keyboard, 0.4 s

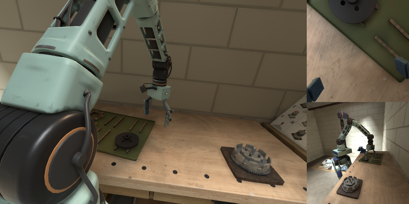R 41 341 634, 0 100 -1, -67 0 75, 138. Base. Camera 1320, 3 36 93, 100 -8 0

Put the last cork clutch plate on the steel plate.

> a88 f7 w36 e1
